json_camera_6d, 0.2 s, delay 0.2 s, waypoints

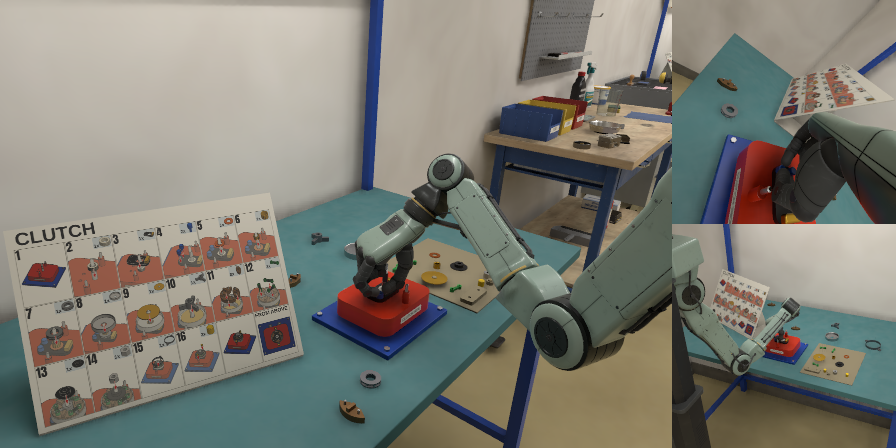R 81 135 996, -10 87 48, -92 9 -37, 0, tips 22 42 130, 24 67 132, 8 54 76, -13 51 68. Base. Camera 587, 3 -92 -39
{"arm": {"position": [0.081, 0.135, 0.996], "rotation": [0.370, 0.477, -0.797, -0.924, 0.094, -0.372], "gripper": 0.000, "thumb": [0.022, 0.042, 0.130], "index": [0.024, 0.067, 0.132], "middle": [0.008, 0.054, 0.076], "ring": [-0.013, 0.051, 0.068]}, "base": [0.000, 0.000, 0.000]}

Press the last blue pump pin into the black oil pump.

{"arm": {"position": [0.081, 0.133, 0.995], "rotation": [0.370, 0.481, -0.795, -0.924, 0.101, -0.369], "gripper": 0.004, "thumb": [0.022, 0.038, 0.129], "index": [0.024, 0.071, 0.131], "middle": [0.008, 0.053, 0.079], "ring": [-0.013, 0.050, 0.070]}, "base": [0.000, 0.000, 0.000]}
